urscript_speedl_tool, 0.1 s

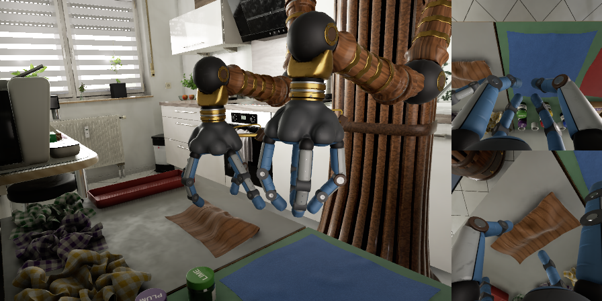R -35 266 709, -1 100 0, -77 -1 -64, 84, tips 0 -52 179, 144 0 159, 0 51 179, -146 0 158. L 116 216 515, -11 99 -8, 98 10 -15, 34, tips 0 27 179, 27 0 179, 0 -27 179, -26 0 179. Base. Camera 1100, -1 22 98, 100 5 0

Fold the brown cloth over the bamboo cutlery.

speedl(in_tool([0.000, -0.007, 0.007, 0.00, -0.01, 0.18]), a=5) # right
rq_move(145) # right
set_thumb([0.000, 0.000, 0.000]) # right
set_index([0.000, 0.000, 0.000]) # right
set_middle([0.000, 0.000, 0.000]) # right
set_ring([0.000, 0.000, 0.000]) # right
speedl(in_tool([0.000, 0.000, 0.000, 0.00, 0.00, 0.00]), a=5) # left
rq_move(211) # left
set_thumb([0.000, 0.000, 0.000]) # left
set_index([0.000, 0.000, 0.000]) # left
set_middle([0.000, 0.000, 0.000]) # left
set_ring([0.000, 0.000, 0.000]) # left
set_base([0.000, 0.000, 0.00])
